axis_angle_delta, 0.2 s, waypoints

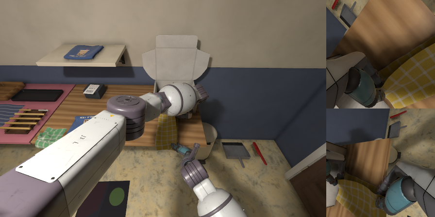R 611 -66 806, 72 63 -30, 29 -67 -69, 0, tips 21 48 153, 30 66 155, 6 65 153. L 838 -70 819, 30 80 -52, -14 57 81, 0, tips 18 -47 153, 30 -62 155, 6 -66 154. Base. Head 0 43. Camera 165 0 1504, 73 0 -68, 0 -100 0

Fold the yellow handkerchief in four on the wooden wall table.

right position: 0.0 -0.1 0.1; gripper: 2.2; thumb: 0.1 -1.4 0.0; index: -0.1 1.6 -0.1; middle: 0.0 1.5 0.1
left position: 0.0 -0.1 0.1; gripper: 2.4; thumb: 0.4 1.2 0.0; index: 0.0 -2.0 0.0; middle: 0.0 -1.4 0.0
head: -0.1 0.0
